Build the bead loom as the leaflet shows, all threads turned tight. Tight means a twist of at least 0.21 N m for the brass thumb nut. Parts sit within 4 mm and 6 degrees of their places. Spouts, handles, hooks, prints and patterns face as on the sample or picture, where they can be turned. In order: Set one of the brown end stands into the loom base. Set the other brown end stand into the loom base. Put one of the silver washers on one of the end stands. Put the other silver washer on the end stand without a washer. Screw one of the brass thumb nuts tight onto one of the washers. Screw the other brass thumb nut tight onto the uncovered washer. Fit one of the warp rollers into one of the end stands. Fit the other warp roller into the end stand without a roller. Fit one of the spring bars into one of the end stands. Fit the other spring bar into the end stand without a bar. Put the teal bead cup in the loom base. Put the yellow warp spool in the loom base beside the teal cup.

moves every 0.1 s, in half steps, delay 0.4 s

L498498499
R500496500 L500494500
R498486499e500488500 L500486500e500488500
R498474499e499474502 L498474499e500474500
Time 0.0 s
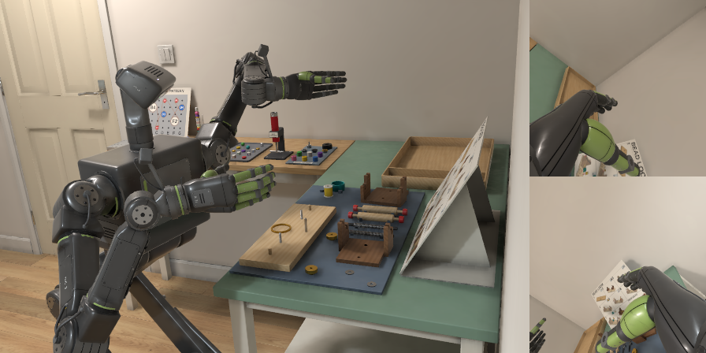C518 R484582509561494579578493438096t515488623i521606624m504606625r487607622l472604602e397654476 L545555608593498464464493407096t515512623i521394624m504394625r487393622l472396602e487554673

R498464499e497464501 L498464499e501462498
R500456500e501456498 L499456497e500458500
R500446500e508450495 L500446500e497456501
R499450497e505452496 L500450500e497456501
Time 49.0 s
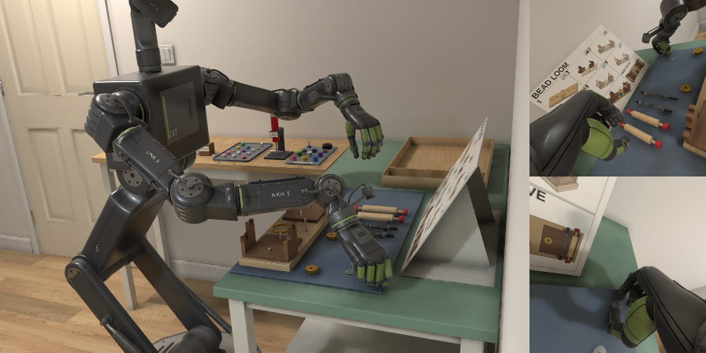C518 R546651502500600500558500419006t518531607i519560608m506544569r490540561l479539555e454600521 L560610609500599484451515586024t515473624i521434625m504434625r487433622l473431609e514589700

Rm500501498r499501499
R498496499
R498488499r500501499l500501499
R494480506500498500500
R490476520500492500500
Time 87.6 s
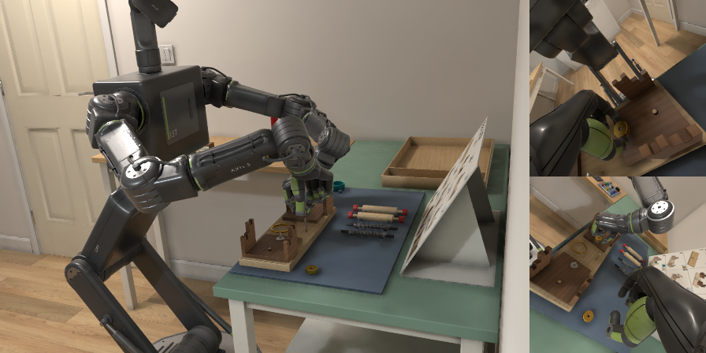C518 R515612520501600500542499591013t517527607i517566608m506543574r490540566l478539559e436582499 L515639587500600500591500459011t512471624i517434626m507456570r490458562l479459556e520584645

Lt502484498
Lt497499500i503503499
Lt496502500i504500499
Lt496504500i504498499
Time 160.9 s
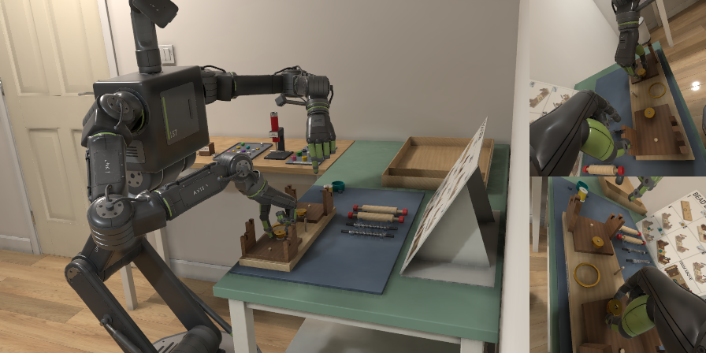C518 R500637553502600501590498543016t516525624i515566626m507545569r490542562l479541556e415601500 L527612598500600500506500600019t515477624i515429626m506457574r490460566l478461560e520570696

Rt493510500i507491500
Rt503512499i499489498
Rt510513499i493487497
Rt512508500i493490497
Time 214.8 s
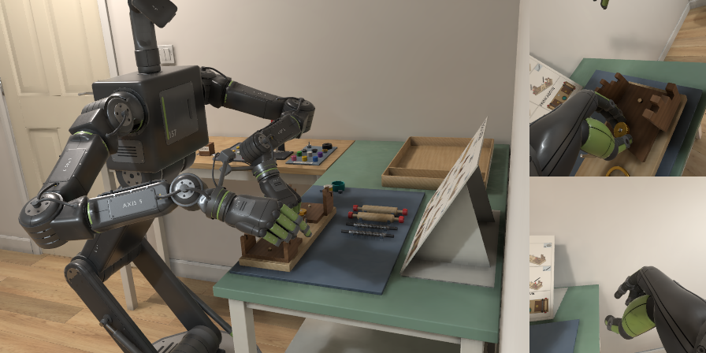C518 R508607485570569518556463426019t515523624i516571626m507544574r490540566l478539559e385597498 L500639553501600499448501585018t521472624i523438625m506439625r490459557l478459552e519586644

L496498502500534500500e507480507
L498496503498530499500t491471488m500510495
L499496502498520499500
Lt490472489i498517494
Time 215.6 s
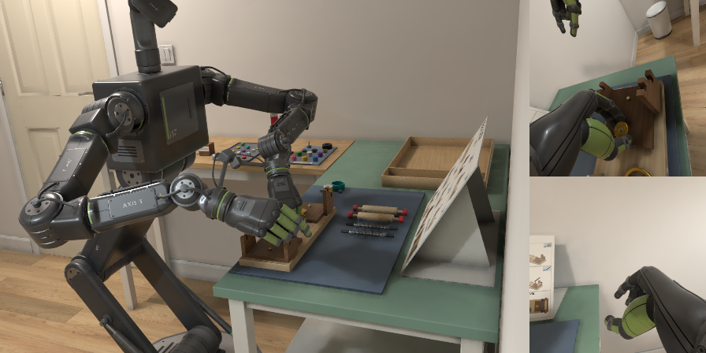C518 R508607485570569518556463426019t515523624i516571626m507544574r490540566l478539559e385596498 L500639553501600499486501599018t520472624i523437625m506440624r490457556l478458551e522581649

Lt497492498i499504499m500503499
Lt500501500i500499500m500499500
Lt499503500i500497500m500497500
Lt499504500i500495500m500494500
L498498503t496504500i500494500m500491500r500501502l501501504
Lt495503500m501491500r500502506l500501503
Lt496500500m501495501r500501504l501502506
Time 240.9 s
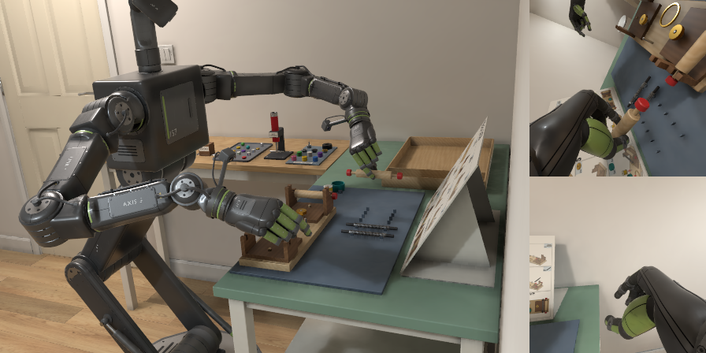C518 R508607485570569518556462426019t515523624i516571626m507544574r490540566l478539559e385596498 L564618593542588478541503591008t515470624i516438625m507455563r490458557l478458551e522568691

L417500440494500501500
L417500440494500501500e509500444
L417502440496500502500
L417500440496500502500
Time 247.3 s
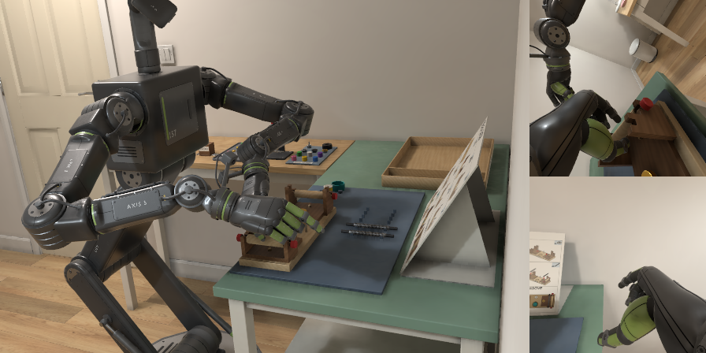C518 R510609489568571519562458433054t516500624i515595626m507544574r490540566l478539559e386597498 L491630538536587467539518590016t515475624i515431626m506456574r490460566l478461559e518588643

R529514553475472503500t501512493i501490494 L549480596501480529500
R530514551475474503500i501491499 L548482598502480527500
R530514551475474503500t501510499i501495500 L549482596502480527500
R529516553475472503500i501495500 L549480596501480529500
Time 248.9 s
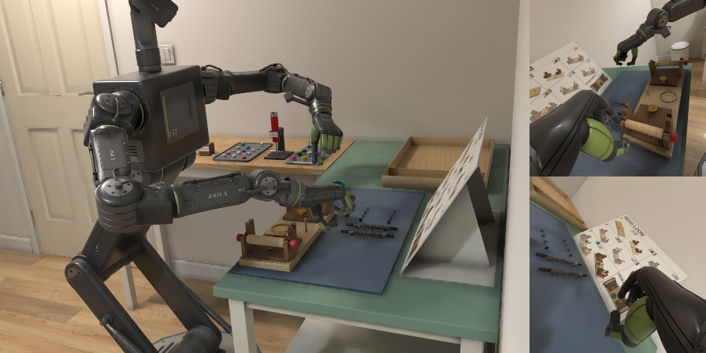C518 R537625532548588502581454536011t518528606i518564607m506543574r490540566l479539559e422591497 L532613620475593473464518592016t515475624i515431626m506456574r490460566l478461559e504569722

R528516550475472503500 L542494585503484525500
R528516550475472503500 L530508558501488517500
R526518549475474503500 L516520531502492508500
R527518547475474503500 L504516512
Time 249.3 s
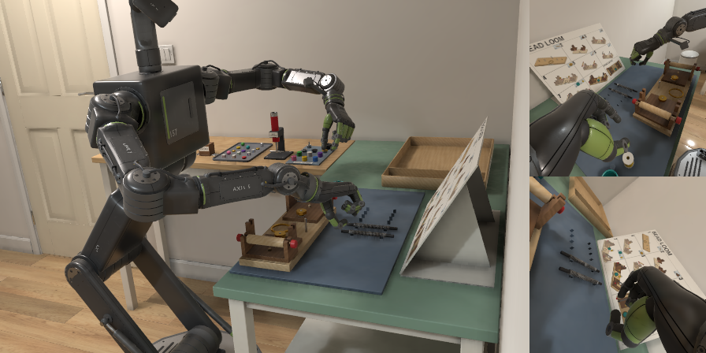C518 R544629543546589494573466560011t517529606i518565608m506544574r490540566l479539559e434588500 L543610641460586468448508585016t515475624i515431626m506456574r490460566l478461559e497567729

R526520546475474503500
R523520542477474502500 L497498498500500500500
R520524536479476504500
R516526524485484502500
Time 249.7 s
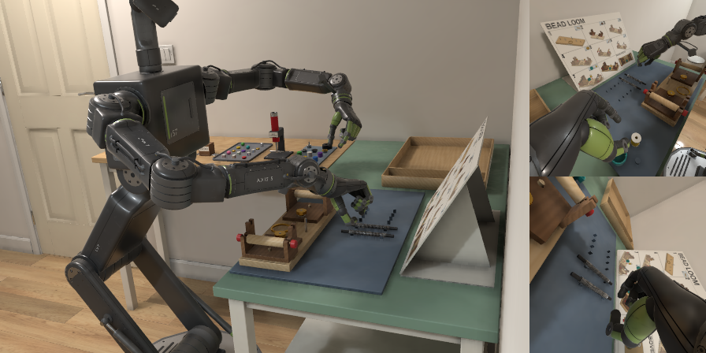C518 R551634553545588486559482578011t517529606i518565608m506544574r490540566l479539559e447586507 L548612652453581465441501581016t515475624i515431626m506456574r490460566l478461559e495567730

R510526514493492500500 L498496499
R502516504
hold
hold
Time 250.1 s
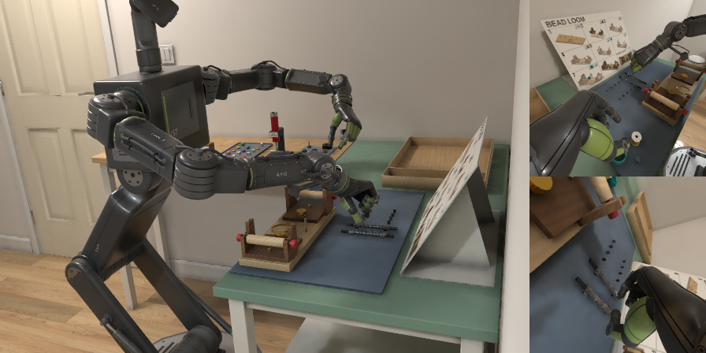C518 R556639562546586480544497590011t517529606i518565608m506544574r490540566l479539559e458585516 L548613652453581465441501581016t515475624i515431626m506456574r490460566l478461559e495567730

hold
hold
hold
L497498498
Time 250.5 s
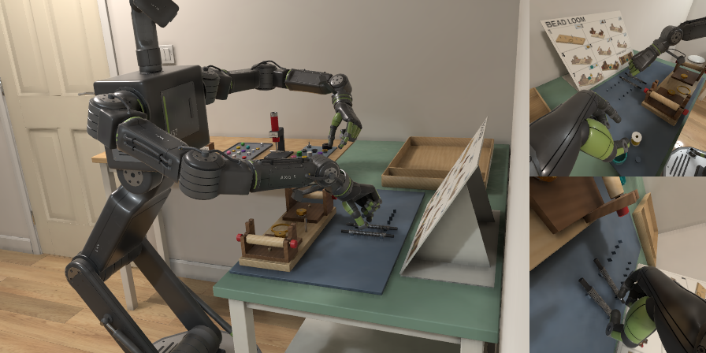C518 R558642563546586479542499591011t517529606i518565608m506544574r490540566l479539559e460587520 L548613652453581465441501581016t515475624i515431626m506456574r490460566l478461559e495567730

L495498497
hold
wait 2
R497500498
R493502496
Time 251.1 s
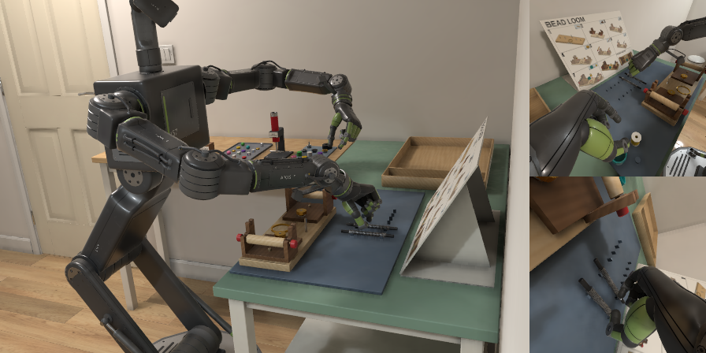C518 R558642563546586479542499591011t517529606i518565608m506544574r490540566l479539559e460587520 L548613652453581465441501581016t515475624i515431626m506456574r490460566l478461559e495567730

R490506496
R492508498 L497496498
R497508498
R499508497
R500508500
R500508500
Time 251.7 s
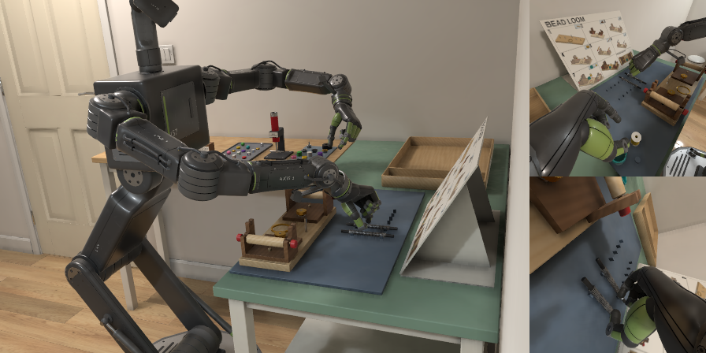C518 R557643563546586479543499591011t517529606i518565608m506544574r490540566l479539559e459587519 L548613652453581465441501581016t515475624i515431626m506456574r490460566l478461559e495567730

R498508499
R499508497e504500505
R499510497
R500508500
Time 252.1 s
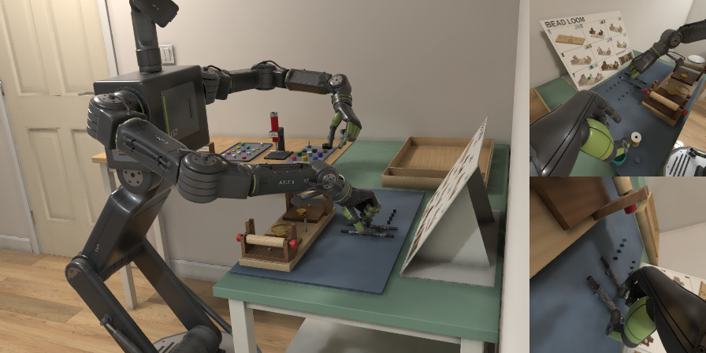C518 R557646562546586479543499590011t517529606i518565608m506544574r490540566l479539559e459589520 L548613652453581465441501581016t515475624i515431626m506456574r490460566l478461559e495567730

R497508501
R498508499
R497512498
R498498499
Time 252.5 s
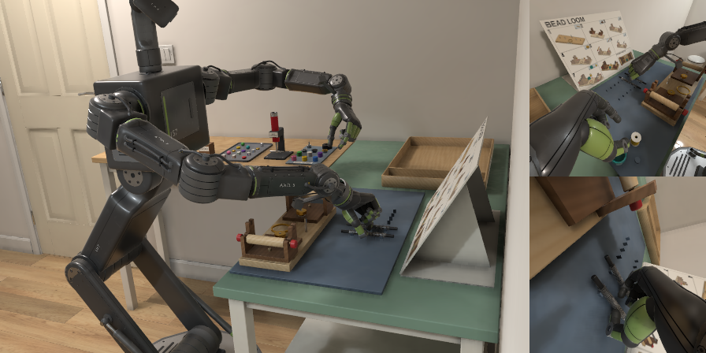C518 R557648562546586479543499590011t517529606i518565608m506544574r490540566l479539559e460589521 L548613652453581465441501581016t515475624i515431626m506456574r490460566l478461559e495567730

Ri499502500
R497498501
Ri500501500
hold
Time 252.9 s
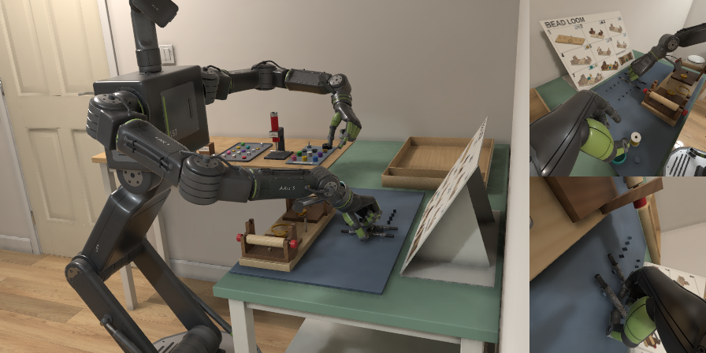C518 R558649562547586479543498590010t517529606i518564607m506544574r490540566l479539559e459590521 L548612652453581465441501581016t515475624i515431626m506456574r490460566l478461559e495567730

hold
Ri500502501
hold
Rt500502500i500499501
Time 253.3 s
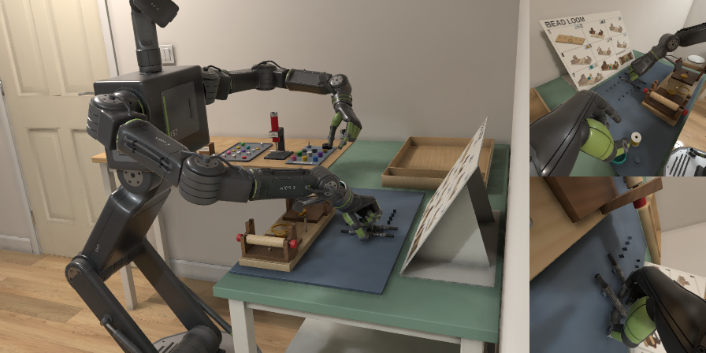C518 R557649562546586479543499590010t517529606i518565607m506544574r490540566l479539559e459590521 L548613652453581465441501581016t515475624i515431626m506456574r490460566l478461559e495567730

Rt500505500i500496500
Ri500495500
Ri500495500
Rt500502500i500495500
Rt500497500i501495500
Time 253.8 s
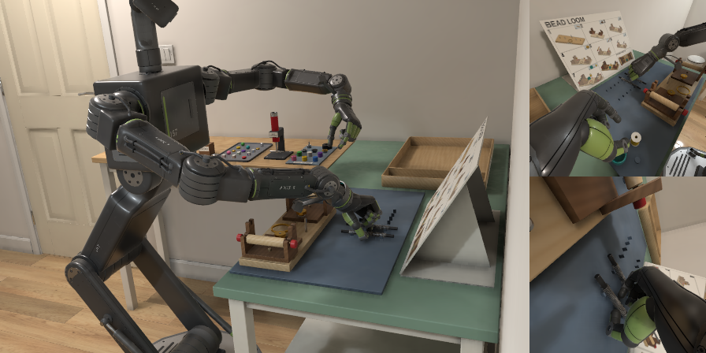C518 R557649562546586479543499591010t517529606i518565608m506544574r490540566l479539559e459590521 L548613652453581465441501581016t515475624i515431626m506456574r490460566l478461559e495567730

Ri501495500
Ri501495500
Ri500495500
Ri500497500
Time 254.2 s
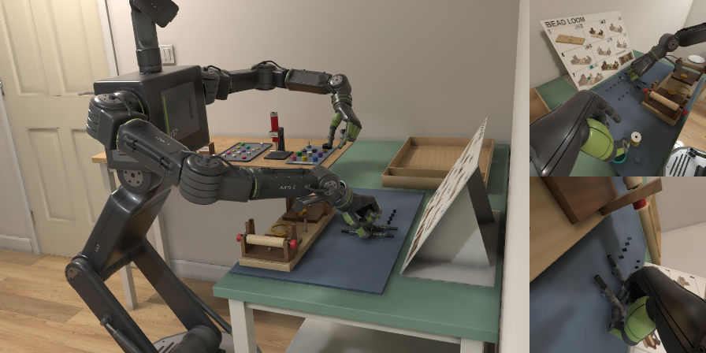C518 R557649562546586479543499591003t517533606i518559608m506544574r490540566l479539559e460590521 L548613652453581465441501581016t515475624i515431626m506456574r490460566l478461559e495567730

Rt500503499i500498498r500500499
Rt501505498i501496497m500500497r500500497l500501498
Rt501507497i501494496l500500497
Rm500500497r500500497
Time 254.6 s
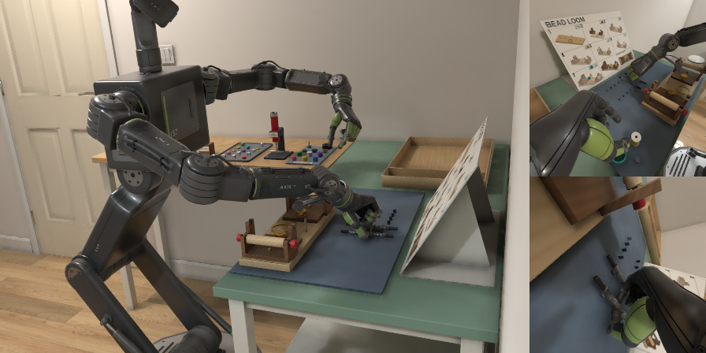C518 R557649563546586479543499591004t517530606i519555608m506544574r490540566l479539559e460590521 L548613652453581465441501581016t515475624i515431626m506456574r490460566l478461559e495567730

R498500499t501506497i502492496m500500497r500500497l501500498
Rm500500497r500500497l501501498
Rm500500497r500500497l501501498
hold
Rm500500497r500500497l500500498
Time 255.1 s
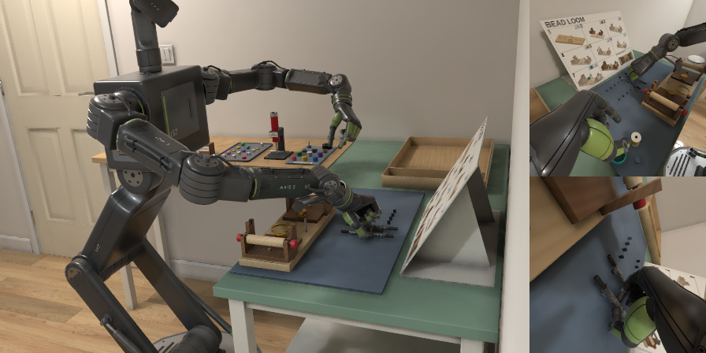C518 R557649562546586479543499590001t518533606i519556608m507544571r490540563l479539557e460590521 L548613652453581465441501581016t515475624i515431626m506456574r490460566l478461559e495567730

hold
R497496498
R497488498m500501497r500501498l500501498
R498472499
R497458501t499504498
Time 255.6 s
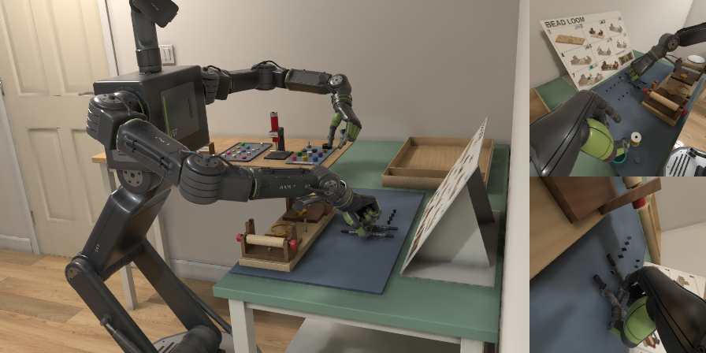C518 R558649562546586479543499590001t518534606i520556608m507544567r490540560l479540554e460590521 L548613652453581465441501581016t515475624i515431626m506456574r490460566l478461559e495567730

R482450515t500502499i500494497r499501499l500501499
R464446532t499500499i499495497m500500501r499502500l500501500
R449444548t500500499l500500501
R438446558m500500502r500501501
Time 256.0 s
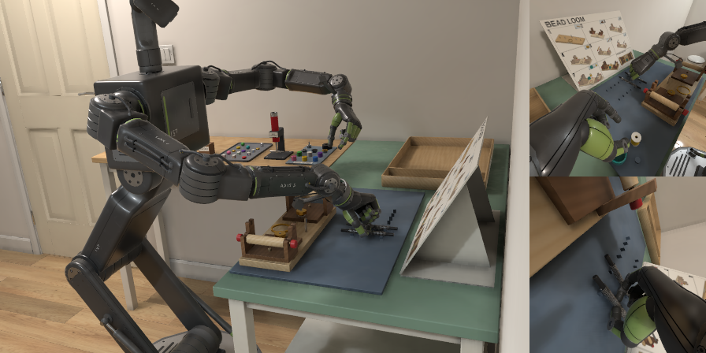C518 R558647562546586479543499590001t518534606i520556608m507545563r491540557l479541552e460589520 L548613652453581465441501581016t515475624i515431626m506456574r490460566l478461559e495567730

R432446564t500502499r500500501l501499502
R431448566t500503498i501495497
R431448566i501494497l501500500e502484497
R433448567503502499500t500504497m500500499r500501499l500501499e510486506
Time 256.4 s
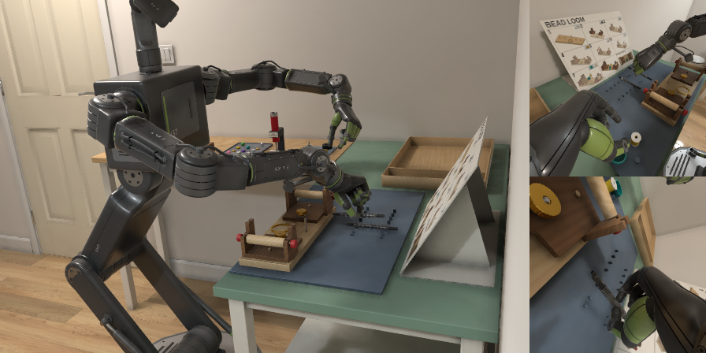C518 R551636568547586479542499591002t518533606i519556608m507545564r490542557l478542551e458583516 L548613652453581465441501581016t515475624i515431626m506456574r490460566l478461559e495567730

R432460568i502492496r500501498
R431476566500500500500t500505497m500500498l500501499
R449502548
R473528525i501492495l500500499
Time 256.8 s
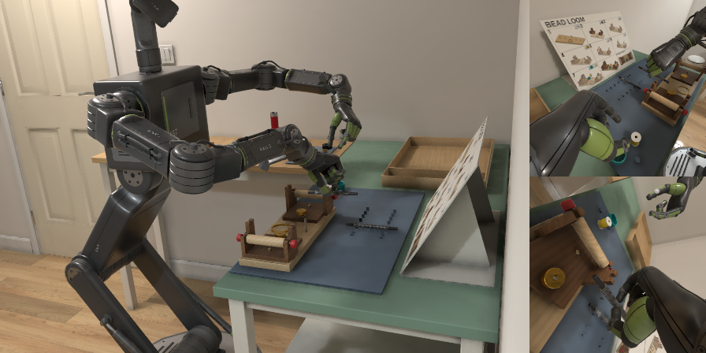C518 R537625583547586479542499591002t518533607i519556608m507545565r490542558l479541553e456580513 L548613652453581465441501581016t515475624i515431626m506456574r490460566l478461559e495567730

R490532505t500503498i500493496
Rt499501498i499495497
R498500499m500500501r500500501l501499501
Rt499501498m500500502l501499502
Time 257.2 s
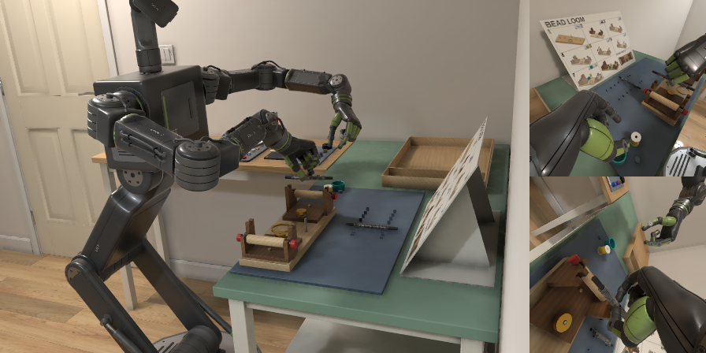C518 R523620596547586479543498590001t518534606i520556609m507545563r490543556l478542551e459581516 L548613652453581465441501581016t515475624i515431626m506456574r490460566l478461559e495567730

Rr500499502
R500500500502498504500m500500502
R501502503505494510500
R501504503504494509500
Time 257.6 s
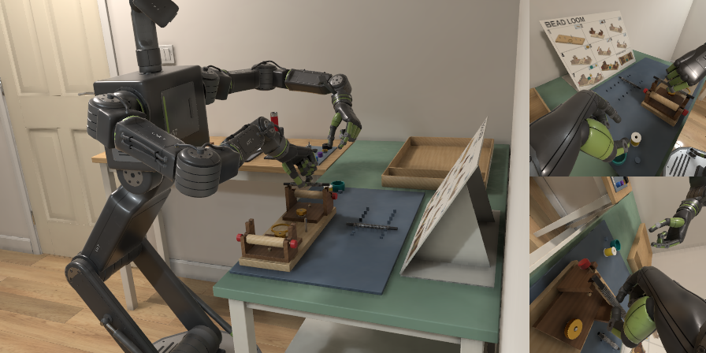C518 R522625597547586479543499590002t518533606i518556608m507545563r490543556l478542551e458584517 L548613652453581465441501581016t515475624i515431626m506456574r490460566l478461559e495567730

R499506502
R497508501
R496508500
R497508498
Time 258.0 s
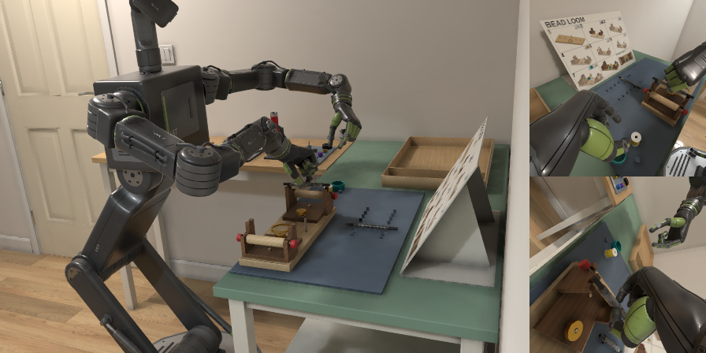C518 R523625598543589482540499591002t517533606i519556608m507545565r490542558l479541553e459583517 L548613652453581465441501581016t515475624i515431626m506456574r490460566l478461559e495567730

R497510498
hold
hold
hold
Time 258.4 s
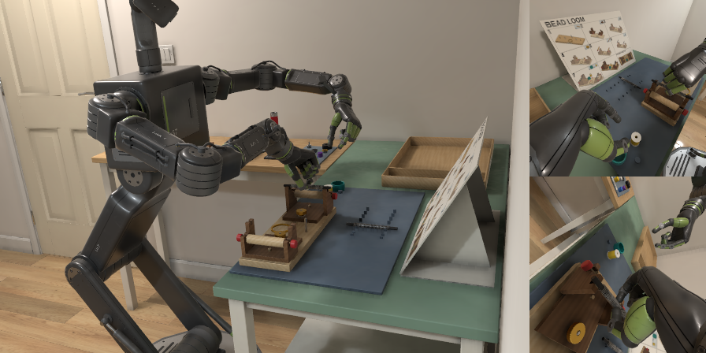C518 R523627598542589483540499592002t517533606i519556608m507545565r490542558l479541553e459584517 L548613652453581465441501581016t515475624i515431626m506456574r490460566l478461559e495567730

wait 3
R497498498
hold
hold
Rt500501499i501496498
R498498499t500501500i500498499
Rt500499500i500501500
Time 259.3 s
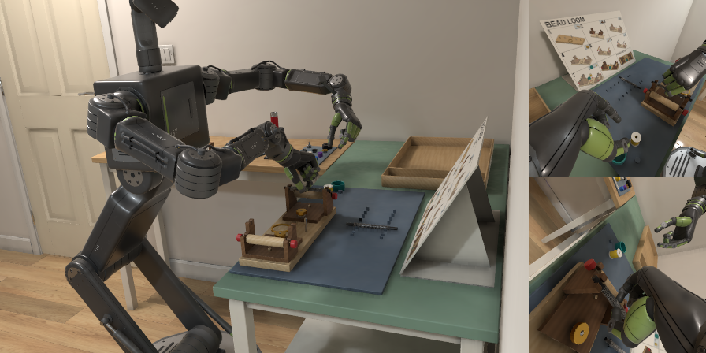C518 R523629598542589483540499592002t518533606i519556608m507545565r490542558l479541553e458585517 L548613652453581465441501581016t515475624i515431626m506456574r490460566l478461559e495567730

Rt500497501i500503500
Rt500495501i500505500
Rt500495501
Rt500500499i499506499m500499503r500500502l500500502
Rt500502499m500499505r500500503l500500503
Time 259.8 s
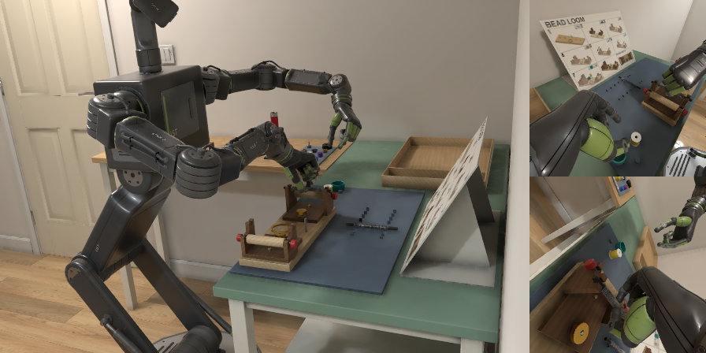C518 R523629598542589483540499592003t518532606i518556609m507545565r490542558l479541553e458585517 L548613652453581465441501581016t515475624i515431626m506456574r490460566l478461559e495567730

Rm500500506r500500504l500499503
Ri500501500m500500505r500500503l500500503
Rm500500504l500500502
Ri500499500r500500502l500500502
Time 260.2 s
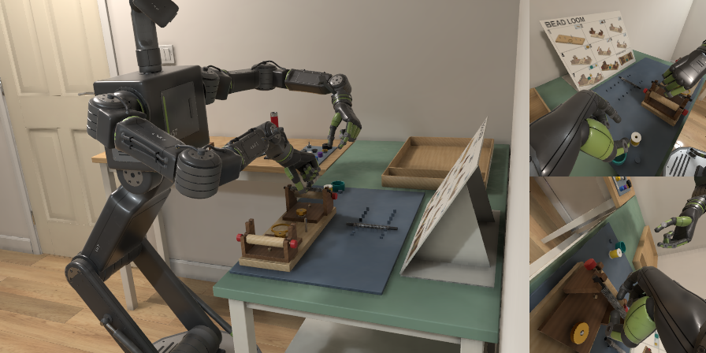C518 R523629598542589483540499592009t518528607i518562608m507544567r490542559l478541554e458585517 L548613652453581465441501581016t515475624i515431626m506456574r490460566l478461559e495567730

Rr500500502
Rt500498500i500501500
R500488496r500499501l501500501
R505472491r500499501
R527470479l500499501
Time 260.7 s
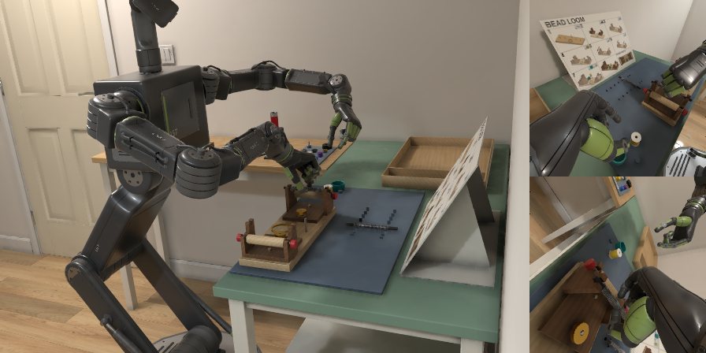C518 R523629598542589483540499592008t518530606i518564608m507544574r490542563l478540558e458585517 L548613652453581465441501581016t515475624i515431626m506456574r490460566l478461559e495567730

R553480464r500499501l500499501
R569492453499500497500e507476500
R575500450
R576504448499498497500
